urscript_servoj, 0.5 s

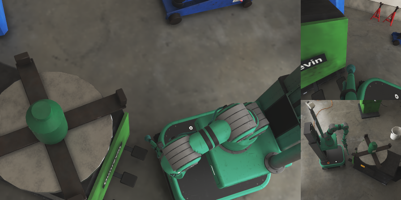R joints -11 37 55 102 -120 53 -14, 363 -152 439, 15 -67 -73, -86 -45 23, 40. Torso joints 380. Camera 659 246 2210, -19 -31 -93, -95 30 10
servoj([-0.2000, 0.6508, 0.9539, 1.7856, -2.0964, 0.9241, -0.2380])
rq_move(0)
set_torso([0.380])

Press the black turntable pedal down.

servoj([-0.1695, 0.9777, 0.9842, 1.4421, -2.1661, 0.9040, -0.2029])
